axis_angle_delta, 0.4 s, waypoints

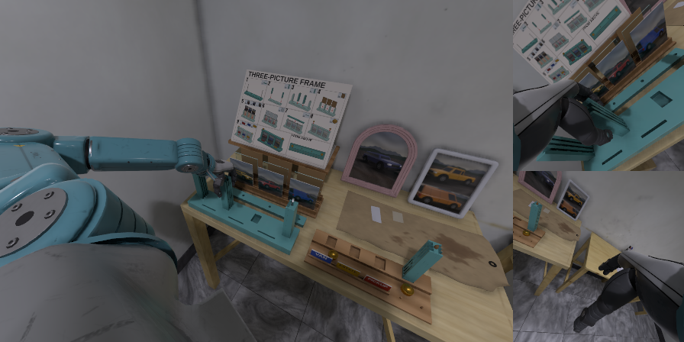R 396 -334 283, 0 0 -100, 100 0 0, 96, tips 15 -12 123, 21 106 124, 4 106 125. L 356 516 120, 1 0 -100, -92 -39 -1, 46, tips 12 -16 124, 23 -77 125, 5 -78 125. Base. Head 51 39. Camera 119 66 604, 49 60 -63, 77 -64 0

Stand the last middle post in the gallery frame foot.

right position: 0.0 0.0 0.0; thumb: 0.0 0.0 0.0; index: 0.0 0.0 0.0; middle: 0.0 0.0 0.0
left position: 0.0 0.0 2.2; gripper: 4.9; thumb: 0.3 0.2 0.0; index: -0.2 -0.2 0.0; middle: -0.1 -0.2 0.0
base: 0.0 0.0 0.0
